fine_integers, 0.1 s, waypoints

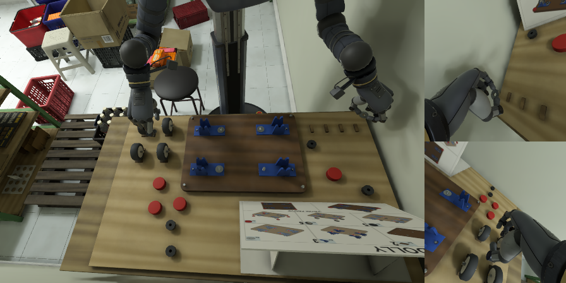R 362 -386 994, 1 0 -100, 95 -30 1, 22, tips 16 21 106, 17 73 108, 6 43 74, -10 40 66, -21 39 60. L 503 265 942, -10 17 -98, -86 -51 0, 10, tips 18 -29 107, 18 -63 108, 6 -44 65, -10 -41 59, -21 -40 53. Camera 801 -253 1548, -51 4 -86, 25 96 -11
36159,-38574,99382,25274,18606,76,2202,1645,2103,10623,1682,7282,10783,609,4328,7411,-1007,3985,6629,-2100,3942,5971,50269,26479,94213,-26375,14936,2601,1013,1767,-2862,10691,1792,-6341,10807,648,-4407,6491,-965,-4130,5854,-2131,-4021,5310

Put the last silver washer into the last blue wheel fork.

36240,-38564,99364,25161,18718,46,2218,1640,2095,10622,1704,7264,10777,610,4329,7422,-1012,3984,6624,-2114,3947,5946,51799,17582,97539,-23767,18432,2424,0,1727,-3163,10458,1877,-5802,10582,649,-4483,6447,-967,-4196,5781,-2119,-4081,5239
